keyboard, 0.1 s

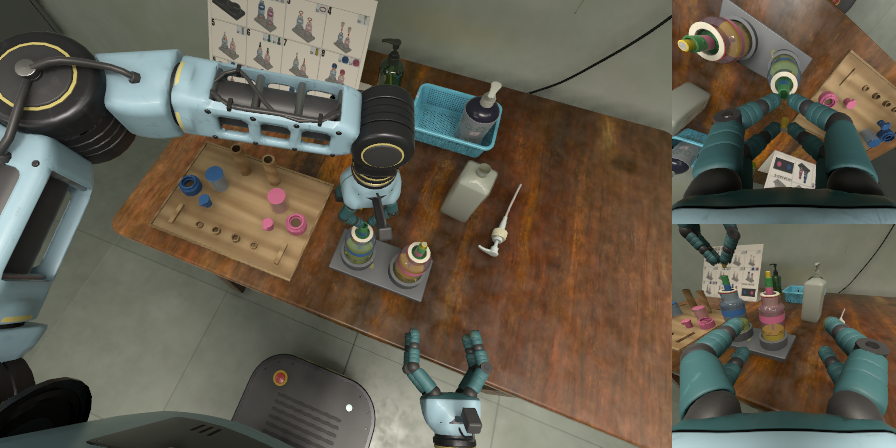R 179 579 52, 3 7 100, 100 1 -3, 81, tips 18 -49 131, 19 49 131, -19 49 131, -19 -49 131. L 50 501 252, -1 100 6, -99 0 -15, 5, tips 19 11 131, 19 -11 131, -19 -11 131, -19 11 131. Base. Camera 711, 1 91 41, 100 -1 0

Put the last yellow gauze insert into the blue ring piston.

L> d1 f1 s2 i1 x1
